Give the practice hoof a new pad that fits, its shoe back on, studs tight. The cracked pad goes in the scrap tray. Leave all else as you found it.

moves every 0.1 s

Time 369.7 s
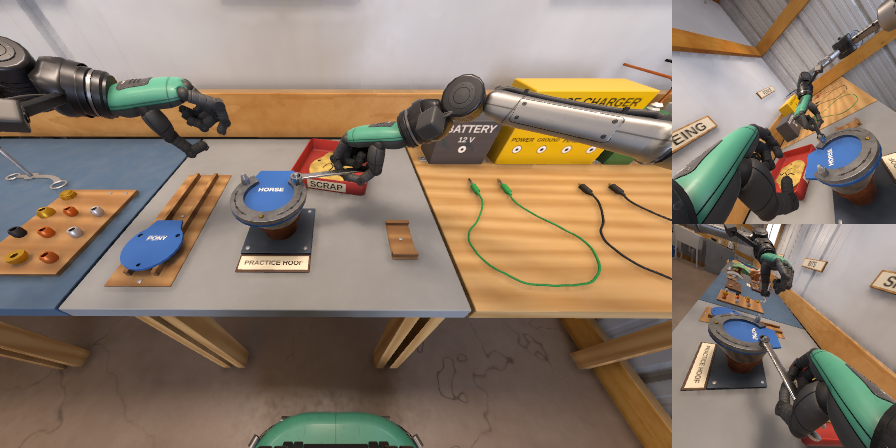C548 R505567338469595491417477551000t518543605i519552608m506545562r490543556l478542551e604528276 L451547340551584516420554474016t517475606i517431608m506456574r490460566l478461559e378535251 E500534

R500502505493493498500
R500502506500492500500
R498501504506495502500t502515490i503485489
R499500500505500501500t501511494i502489493r500500499l500500499
R501500496500503500500t500507496i501492495
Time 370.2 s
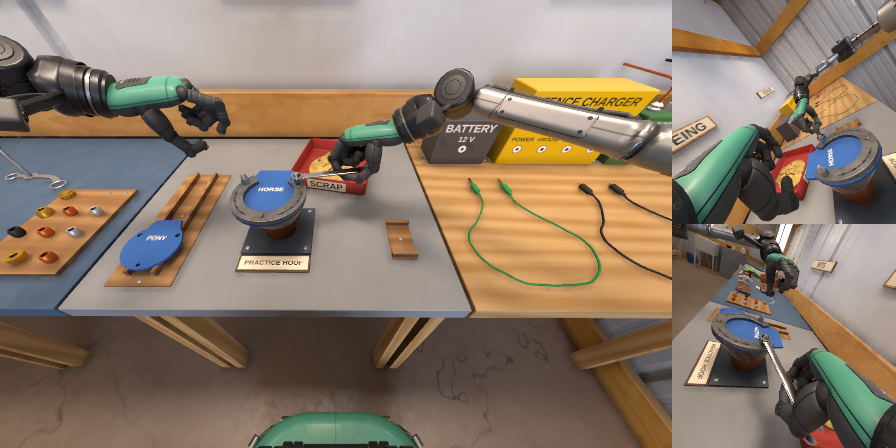C548 R504568340470595488413478544000t518543605i519552608m506545562r490543556l478542551e601531279 L451547340551584516420554474016t517475606i517431608m506456574r490460566l478461559e378535251 E500534

R502499497498503500500
R501500498
Rt501509494i499491494l501500501
Rt501511493i499489493r500500501
R500499497500501500500t501513491i500487491
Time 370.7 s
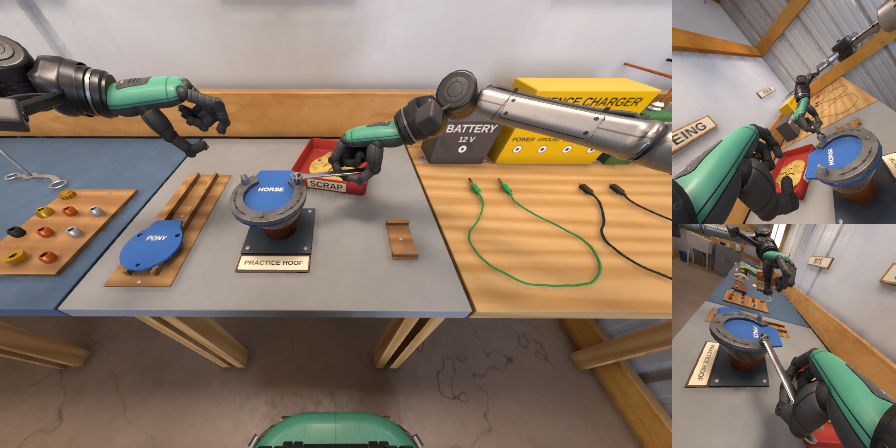C548 R505568339470594487414479547000t517543606i519552608m506545562r490543555l478542551e602530278 L451547340551584516420554474016t517475606i517431608m506456574r490460566l478461559e378535251 E500534

R500499497498507501500t502509495i502490494
R501500496497514502500t502507496i502492495r500501499
R501501495496517504500e511489489
R501500494496518504500t502508495i502491494
R501500494496518504500t502510494i502489493
